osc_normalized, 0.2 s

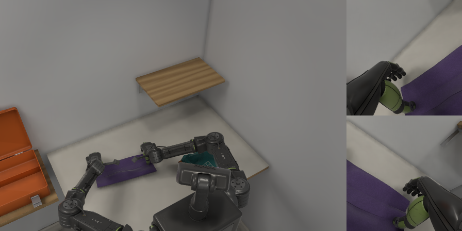R 601 -102 27, 20 -5 -98, 95 -22 20, 70, tips 15 4 124, 21 89 125, 4 90 125, -13 90 122, -27 90 109. L 667 144 31, 19 -6 -98, -95 24 -20, 70, tips 15 -5 124, 21 -89 125, 4 -89 126, -13 -89 122, -27 -88 110. Base. Camera -386 420 1429, 59 -41 -70, -54 -84 5

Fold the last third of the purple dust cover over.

[0.028, -0.007, 0.001, 0.000, 0.000, 0.000, -0.46, 0.000, 0.000, 0.000, 0.000, 0.000, 0.000, 0.000, 0.000, 0.000, 0.000, 0.000, 0.000, 0.000, 0.000, 0.000, 0.034, -0.006, 0.004, 0.009, -0.015, 0.000, -0.44, 0.000, 0.000, 0.000, 0.000, 0.000, 0.000, 0.000, 0.000, 0.000, 0.000, 0.000, 0.000, 0.000, 0.000, 0.000, 0.000, 0.000, 0.000]
